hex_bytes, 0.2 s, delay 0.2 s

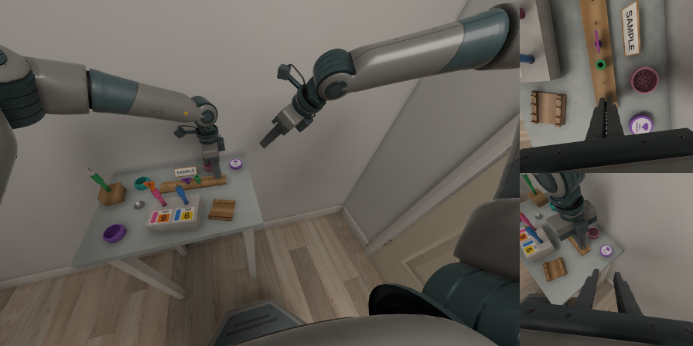R 27 327 461, -46 82 33, 59 0 81, 32. L -163 492 465, 0 100 0, -21 0 98, 3. Base. Camera 528, 0 72 69, 100 0 0

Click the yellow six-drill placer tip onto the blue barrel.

800800800800800800BF18007F36D8800800800FFC800800800
